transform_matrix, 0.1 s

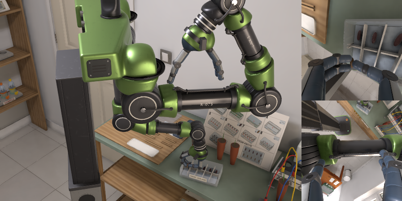R 244 -237 1645, 0 0 -100, 100 0 0, 126, tips 0 -75 146, 12 74 147, -12 74 147. L 381 161 907, -37 25 -90, 73 -52 -44, 1, tips 0 10 129, 12 -8 130, -12 -9 130. Base. Camera -67 -1083 2128, 17 83 -54, 98 -21 0
right matrix: 0.000 1.000 -0.002 0.244 1.000 0.000 0.000 -0.237 0.000 -0.002 -1.000 1.645; gripper: 0.126; thumb: 0.000 -0.075 0.146; index: 0.012 0.074 0.147; middle: -0.012 0.074 0.147
left matrix: 0.577 0.731 -0.365 0.381 0.817 -0.518 0.254 0.161 -0.004 -0.445 -0.896 0.907; gripper: 0.001; thumb: 0.000 0.010 0.129; index: 0.012 -0.008 0.130; middle: -0.012 -0.009 0.130
base: 0.000 0.000 0.000

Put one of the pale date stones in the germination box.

left matrix: 0.578 0.731 -0.363 0.381 0.816 -0.519 0.253 0.161 -0.003 -0.442 -0.897 0.889; gripper: 0.000; thumb: 0.000 0.009 0.129; index: 0.012 -0.007 0.129; middle: -0.012 -0.007 0.129
